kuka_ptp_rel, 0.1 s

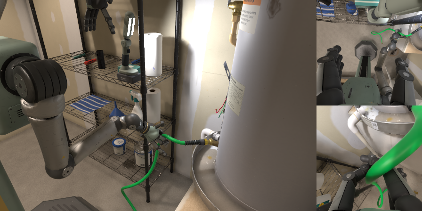R joints -5 -7 2 109 45 -48 93, 548 -367 677, 62 -42 -67, -73 -62 -29, 0, tips 0 3 142, 23 -11 140, 0 12 149, -23 78 145. L joints 157 -15 -134 65 -76 83 -118, 484 -47 1213, 0 0 -100, 0 -100 0, 126, tips 0 76 145, 23 -74 147, 0 -74 147, -23 -74 147. Torso joints 624. Camera -193 -815 1355, 73 49 -48, 55 -83 0

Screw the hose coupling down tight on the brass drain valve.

R: PTP_REL {A1 0.67, A2 0.36, A3 -0.55, A4 2.36, A5 3.63, A6 -1.76, A7 -3.80}
R: SET_index({index_x 0.0, index_y -0.9, index_z -1.0})
L: PTP_REL {A1 0.05, A2 0.16, A3 0.10, A4 0.14, A5 -0.07, A6 -0.10, A7 -0.02}
